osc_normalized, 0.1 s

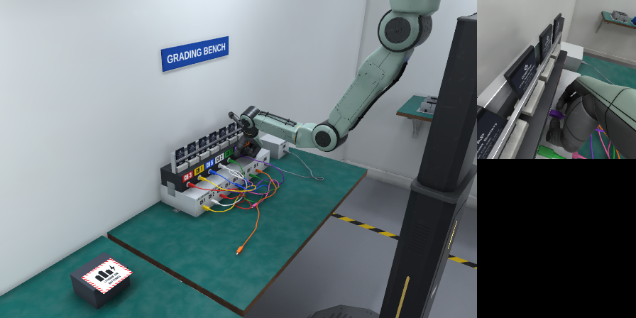R 702 -43 101, 36 27 -89, 2 -96 -28, 12, tips 22 35 129, 24 78 130, 8 54 84, -13 49 75. Base. Camera -300 1133 860, 58 -68 -45, -75 -66 2

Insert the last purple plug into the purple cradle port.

[-0.029, -0.003, -0.006, -0.007, -0.001, 0.007, 0.84, 0.000, 0.006, 0.000, 0.000, 0.000, 0.000, 0.000, 0.000, 0.000, 0.000, 0.000, 0.000, 0.000, 0.000, 0.000]
